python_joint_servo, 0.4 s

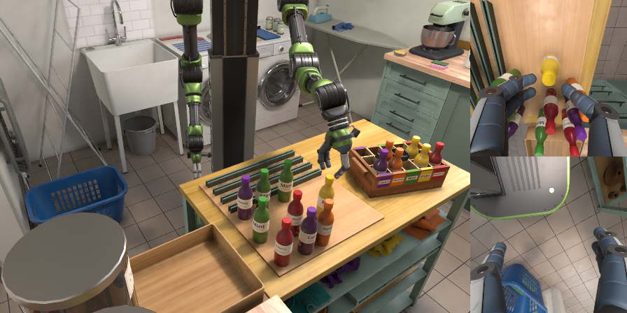R joints 3 -24 64 -2 -74 -1, 99 -225 573, 9 0 -100, 100 -1 9, 126, tips 0 -75 146, 12 74 147, -12 74 147. L joints -6 54 49 -16 -69 -154, 804 172 1070, -4 -1 -100, 95 32 -4, 37, tips 0 28 145, 12 -26 147, -12 -26 147. Torso joints 706. Base. Camera 1658 -284 1731, -82 14 -56, 16 99 1
right.servo_j([0.053, -0.424, 1.109, -0.028, -1.289, -0.026])
right.gripper.move(0.126)
right.move_thumb(0.000, -0.075, 0.146)
right.move_index(0.012, 0.074, 0.147)
right.move_middle(-0.012, 0.074, 0.147)
left.servo_j([-0.104, 0.942, 0.853, -0.282, -1.198, -2.689])
left.gripper.move(0.037)
left.move_thumb(0.000, 0.028, 0.145)
left.move_index(0.012, -0.026, 0.147)
left.move_middle(-0.012, -0.026, 0.147)
torso.move(0.706)
base.move(0.000, 0.000, 0.000)

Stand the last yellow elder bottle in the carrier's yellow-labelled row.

left.servo_j([-0.100, 0.942, 0.820, -0.280, -1.168, -2.673])
left.gripper.move(0.035)
left.move_thumb(0.000, 0.026, 0.145)
left.move_index(0.012, -0.024, 0.147)
left.move_middle(-0.012, -0.024, 0.147)
